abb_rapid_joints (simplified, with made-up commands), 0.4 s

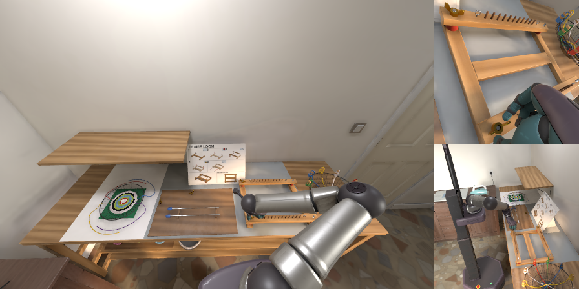R joints 69 72 60 130 61 -72 -48, 381 -125 91, -9 15 -98, 45 -87 -18, 13, tips 15 27 124, 15 67 125, 6 43 74, -10 40 66, -21 39 60. Torso joints 848. Base. Camera 25 135 888, 78 -15 -60, -19 -98 0
MoveAbsJ [68.6,72.1,60.0,130.2,61.0,-72.1,-48.5], v10, fine, tool0;
g_MoveTo 13.2;
Set_thumb [15.1,26.7,124.2];
Set_index [15.3,66.6,125.1];
Set_middle [6.3,43.3,74.0];
Set_ring [-9.9,40.2,65.9];
Set_little [-21.3,38.8,59.6];
Set_torso [848.4];
Set_base [0.0,0.0,0.0];

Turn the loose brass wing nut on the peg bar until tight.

MoveAbsJ [62.3,81.1,65.9,117.1,85.8,-91.4,-2.1], v150, fine, tool0;
g_MoveTo 13.0;
Set_thumb [15.7,27.0,124.8];
Set_index [15.2,67.0,125.8];
Set_middle [6.2,43.3,74.2];
Set_ring [-10.0,40.1,65.4];
Set_little [-21.0,38.8,59.7];
Set_base [-0.1,0.0,0.0];
